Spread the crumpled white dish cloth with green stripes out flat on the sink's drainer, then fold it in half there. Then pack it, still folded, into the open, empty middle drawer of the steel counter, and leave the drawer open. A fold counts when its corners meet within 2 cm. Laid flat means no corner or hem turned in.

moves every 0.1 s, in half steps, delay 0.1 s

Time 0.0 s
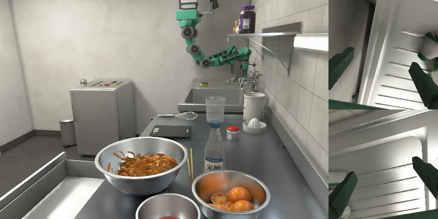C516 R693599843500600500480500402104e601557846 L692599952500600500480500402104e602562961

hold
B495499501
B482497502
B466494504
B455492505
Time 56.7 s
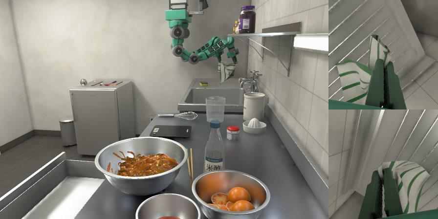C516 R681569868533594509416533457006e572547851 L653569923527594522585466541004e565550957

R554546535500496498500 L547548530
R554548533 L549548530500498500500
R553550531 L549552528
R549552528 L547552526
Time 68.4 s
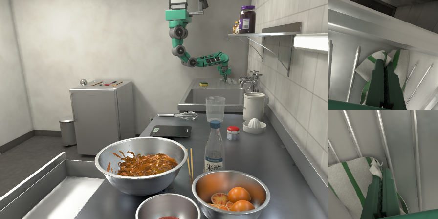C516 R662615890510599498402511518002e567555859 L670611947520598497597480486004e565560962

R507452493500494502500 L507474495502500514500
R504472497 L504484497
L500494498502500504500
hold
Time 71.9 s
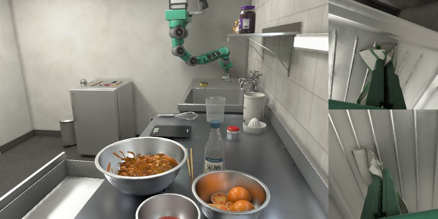C516 R665598887513599496402513515002e568552859 L674598945514599500598486485004e574557960

R514408471491504489500 L521408474504502486500
R503414462491502489500 L508412465504502486500
R494416451491502489500 L497418455504502486500
R483422443491502491500 L488422446503502488500
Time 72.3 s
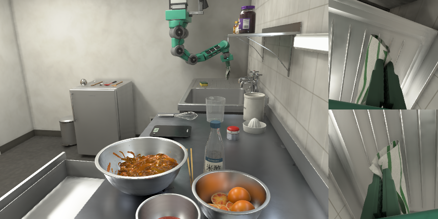C516 R667580881521597491404522516002e569549859 L677581939523597502596477483004e576554959

R481422441491502489500 L485424442503502488500
R479424439493502489500 L483424442503502488500
R479428441493502491500 L482428445501502488500
R483442454495502493500 L485442454501502490500
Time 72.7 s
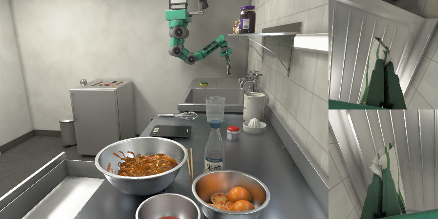C516 R663565869528595486406530516002e564548856 L674566928531595504594470481004e576551956

R490458469495500493500 L490460469501500494500
R494480483 L494480483
hold
hold
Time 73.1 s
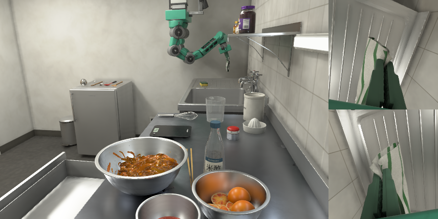C516 R661558864531594483407534515002e562547854 L672558923535594504592467481004e576549954

hold
hold
hold
hold
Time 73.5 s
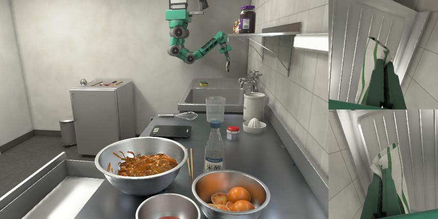C516 R661558864531594483407534515002e562547854 L672559923535594504592467481004e577548954

hold
hold
hold
hold
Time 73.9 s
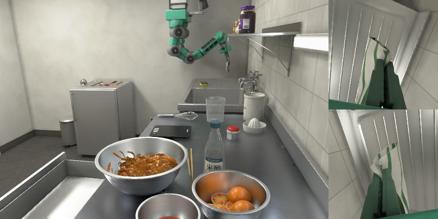C516 R661558864531594483407534515002e562547854 L672559923535594504592467481004e577548954

hold
hold
hold
B500499499
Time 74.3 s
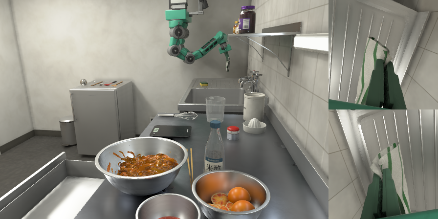C516 R661558864531594483407534515002e562547854 L672559923535594504592467481004e577548954

B499497495
B499493488
B498489479
L500500498500500498500 B497484471
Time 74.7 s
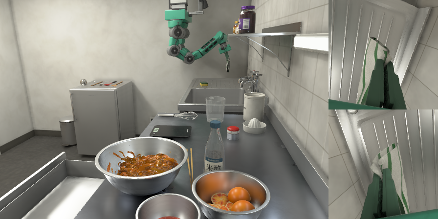C516 R659558859531594483407534517002e561547853 L672559918535594503592467479004e577548952

B496480464
B495476458
B494473452
R500500498500502500500 B493469445
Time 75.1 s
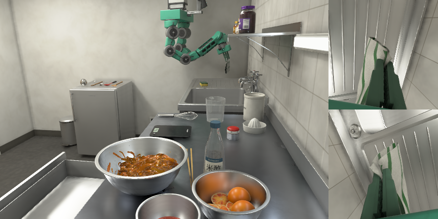C516 R650558839529594479410534528002e552547844 L669558896536593500589466469004e578549941

B492466439
B492463434
R498500500 B491461430
B490459426
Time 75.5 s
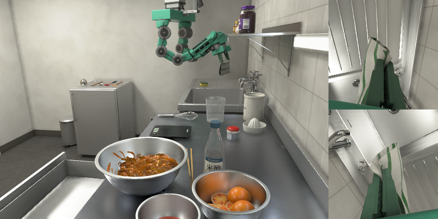C516 R629558807524594474417534544002e535547830 L658559859535593493581466453004e578549922

B489457421
B489456419
B489454416
B488453415
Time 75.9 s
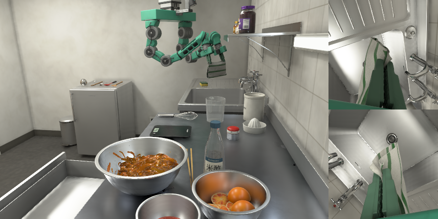C516 R596558773518594469429534562002e510547818 L636559818532593485568466435004e572549897

B488453414
B488453414
B488453414
B489453415
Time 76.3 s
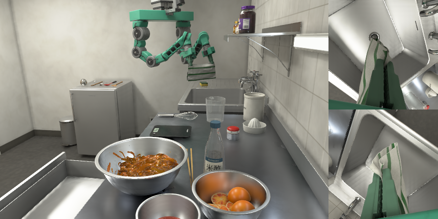C516 R551558746510594466447534578002e480547812 L602559779528593478550466420004e560549873

B489454418
B489456420
B490458424
B491460427
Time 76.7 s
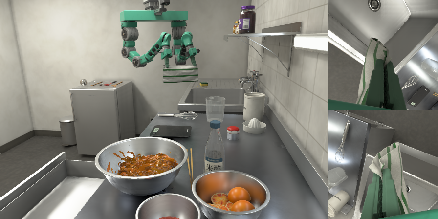C516 R504558732501594465468534588002e450547813 L561559752521593472529466411004e543549852

B491463433
B492465438
B493468443
B494471448
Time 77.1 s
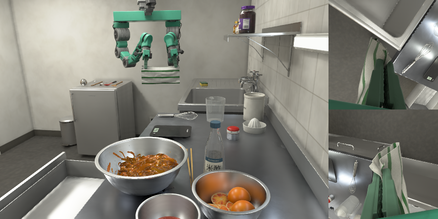C516 R464558729494594465486534593002e426547819 L523559738515593468511466407004e525549839

B495476456
B496480463
B497483470
B497487476
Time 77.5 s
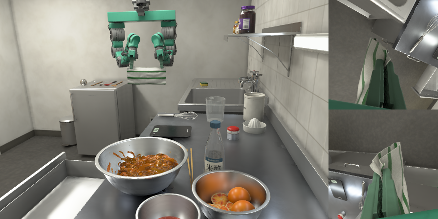C516 R438558732490594466497534594002e411547826 L498559732511593466499466406004e511549832

B498491484
B499496492
hold
hold
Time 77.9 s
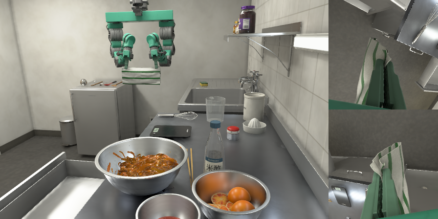C516 R430558733488594467501534594002e405547829 L490559731510593466496466406004e506549831

hold
hold
hold
B503500500
B508500499
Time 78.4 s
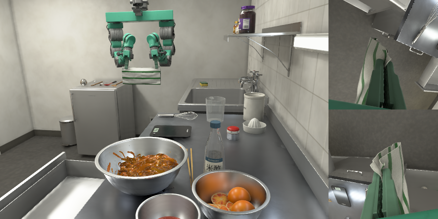C516 R430558733488594467501534594002e406547829 L490559731510593466496466406004e506549831

B515499499
B521498498
B526498498
B531498497
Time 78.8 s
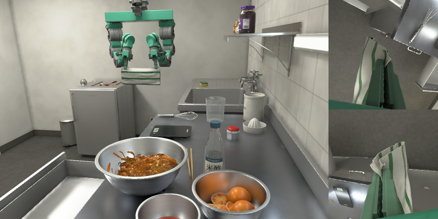C516 R429558726488593467502534594002e405547824 L489559724510593466495466406004e506549825

B537498497
B543497497
B547497497
B551496496
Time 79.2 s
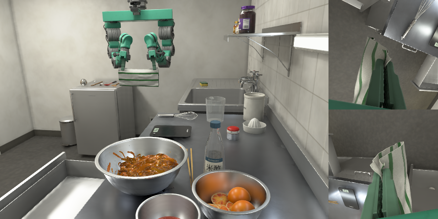C516 R427558710488593467502534594002e403547809 L487559707509593465494466406004e504549809

B555496495
B559496495
B562496495
B566495495
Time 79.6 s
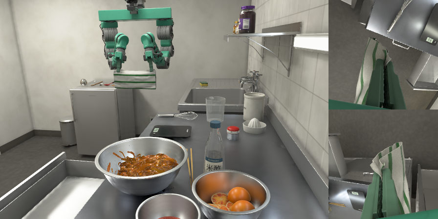C516 R422558687487594467504534594002e400547787 L482559683509593465493466406004e501549786

B569495494
B571495494
B572495494
B574495494
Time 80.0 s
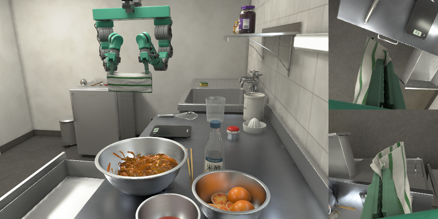C516 R416558658487593467505534594002e396547759 L476559653508593465491466406004e497549756

B576495494
B576495494
B575494494
B575494494
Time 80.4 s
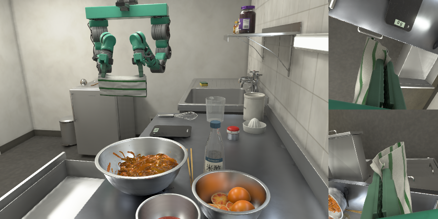C516 R410558627486594467507534594002e391547728 L470559621508593465490466407004e492549723

B574495494
B573495494
B571495494
B569495495
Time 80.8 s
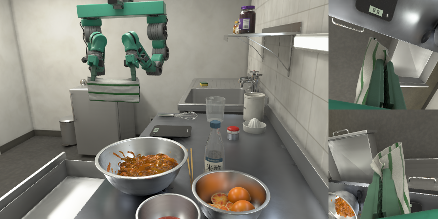C516 R402558596486594468509534594002e386547697 L462559589507593465488466407004e486549691

B567495495
B564496495
B560496495
B556496495
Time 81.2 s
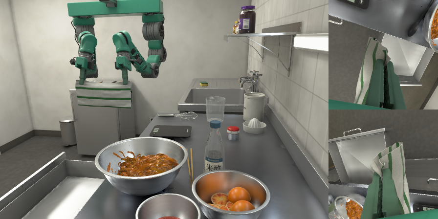C516 R396558572485593468510534594002e380547670 L456558564506593465487466407004e481549662

B552496496
B547497496
B543497497
B538498497
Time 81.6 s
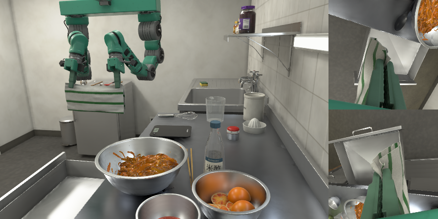C516 R390558548485594468511534593002e376547649 L449559540506593465486466407004e476549639

B532498497
B526498498
B521498499
B513499499
